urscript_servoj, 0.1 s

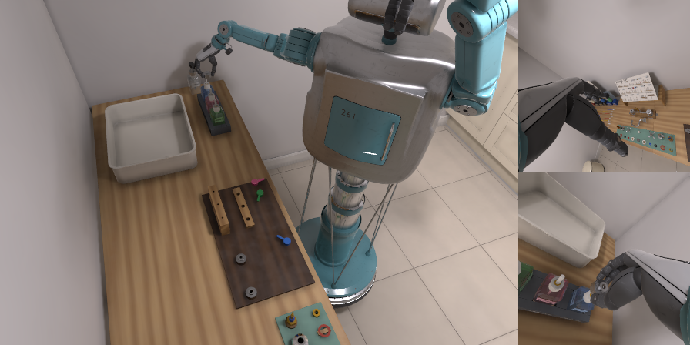R joints -52 22 93 69 75 -62 -36, -142 -740 182, 1 1 -100, 51 -86 0, 27, tips 15 25 124, 24 66 125, 6 68 125. L joints 152 -8 -58 20 65 -111 27, 415 60 867, 19 0 -98, -98 0 -19, 96, tips 15 12 123, 21 -106 124, 4 -106 125. Torso joints 436. Base. Camera 1007 134 1133, -59 -31 -75, -47 88 0
servoj([-0.9081, 0.3854, 1.6169, 1.2010, 1.3083, -1.0769, -0.6268]) # right
rq_move(183) # right
set_thumb([0.015, 0.025, 0.124]) # right
set_index([0.024, 0.066, 0.125]) # right
set_middle([0.006, 0.068, 0.125]) # right
servoj([2.6539, -0.1475, -1.0198, 0.3463, 1.1397, -1.9314, 0.4715]) # left
rq_move(0) # left
set_thumb([0.015, 0.012, 0.123]) # left
set_index([0.021, -0.106, 0.124]) # left
set_middle([0.004, -0.106, 0.125]) # left
set_torso([0.436])
set_base([0.000, 0.000, 0.0000])

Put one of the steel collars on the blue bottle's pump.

servoj([-0.8964, 0.4237, 1.6135, 1.1189, 1.2833, -1.0356, -0.6265]) # right
rq_move(222) # right
set_thumb([0.016, 0.039, 0.121]) # right
set_index([0.023, 0.060, 0.123]) # right
set_middle([0.006, 0.060, 0.122]) # right
servoj([2.6523, -0.1440, -1.0195, 0.3532, 1.1401, -1.9336, 0.4742]) # left
